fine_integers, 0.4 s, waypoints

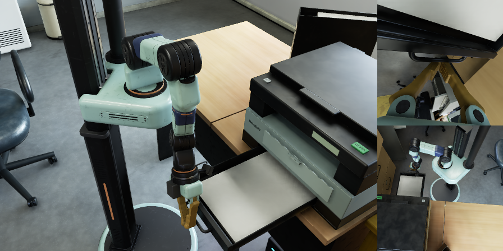R 222 -252 32, 13 -38 -92, 65 -67 37, 0. Camera 315 -744 783, -14 75 -65, 98 18 0
22229,-25163,3173,25483,9857,-206,0

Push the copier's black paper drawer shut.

29044,-19219,2933,26345,9849,1766,0
